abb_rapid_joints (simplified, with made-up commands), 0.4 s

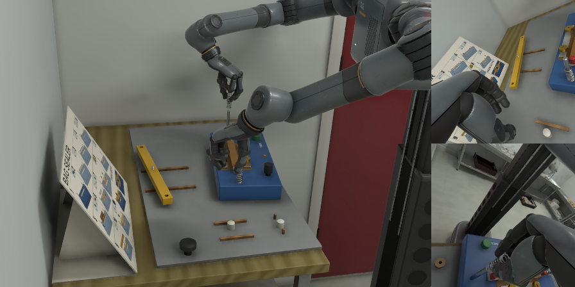R joints 45 57 -47 96 106 -104 -108, 470 -235 205, -2 0 -100, -89 46 1, 9, tips 16 32 124, 24 57 125, 6 58 125, -14 43 56. L joints 61 94 -93 127 51 -22 36, 498 251 208, 0 0 -100, -82 57 0, 28, tips 17 -24 124, 26 -69 124, 6 -69 124, -13 -40 67. Torso joints 849. Base. Camera 591 1430 840, -4 -90 -44, -100 3 3
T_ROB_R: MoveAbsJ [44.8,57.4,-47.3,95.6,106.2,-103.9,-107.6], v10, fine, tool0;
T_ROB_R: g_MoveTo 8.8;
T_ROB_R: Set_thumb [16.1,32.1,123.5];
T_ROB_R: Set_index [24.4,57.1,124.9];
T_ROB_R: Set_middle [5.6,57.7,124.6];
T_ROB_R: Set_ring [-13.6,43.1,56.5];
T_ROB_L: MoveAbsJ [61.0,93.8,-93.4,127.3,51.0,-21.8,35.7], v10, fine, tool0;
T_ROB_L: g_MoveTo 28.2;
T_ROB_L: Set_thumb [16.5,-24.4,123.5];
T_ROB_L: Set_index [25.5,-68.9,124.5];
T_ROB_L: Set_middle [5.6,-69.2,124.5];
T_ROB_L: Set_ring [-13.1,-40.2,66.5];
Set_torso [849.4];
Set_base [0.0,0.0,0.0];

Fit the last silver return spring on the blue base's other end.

T_ROB_R: MoveAbsJ [46.2,57.2,-50.7,93.8,107.0,-102.3,-108.9], v40, fine, tool0;
T_ROB_R: g_MoveTo 0.0;
T_ROB_R: Set_thumb [17.3,42.5,120.6];
T_ROB_R: Set_index [23.4,49.4,123.0];
T_ROB_R: Set_middle [5.6,53.9,123.1];
T_ROB_R: Set_ring [-13.5,42.8,56.3];
T_ROB_L: MoveAbsJ [60.9,93.8,-93.4,127.4,50.9,-21.8,35.7], v10, fine, tool0;
T_ROB_L: g_MoveTo 28.0;
T_ROB_L: Set_thumb [16.4,-23.8,123.5];
T_ROB_L: Set_index [25.2,-69.4,124.5];
T_ROB_L: Set_middle [5.6,-69.4,124.5];
T_ROB_L: Set_ring [-13.2,-40.5,66.1];
Set_base [-0.1,0.0,0.0];
